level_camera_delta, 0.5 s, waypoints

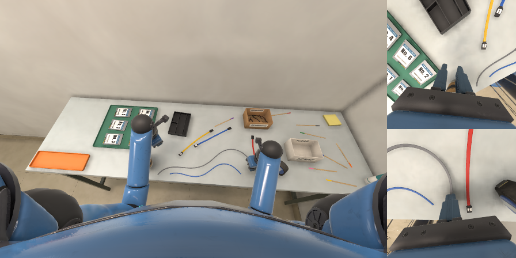R 291 768 232, 0 100 0, 99 0 14, 0. L -178 689 341, 2 98 19, 58 14 -80, 24. Base. Camera 1596, 0 86 51, 100 0 0

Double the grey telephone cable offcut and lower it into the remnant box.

R514443523511443492500 L500499500 B500500500
